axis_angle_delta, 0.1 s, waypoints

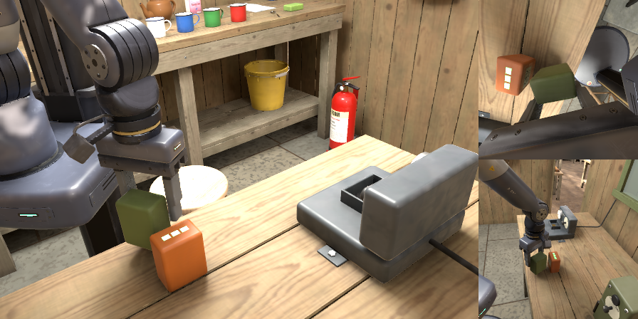R 204 335 65, 0 0 -100, -17 -98 0, 60. Camera 634 562 405, -85 -19 -50, -18 98 -6

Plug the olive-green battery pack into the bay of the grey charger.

position: -1.5 0.8 4.3; rotation: -0.01 0.00 1.00 5.2; gripper: 5.0
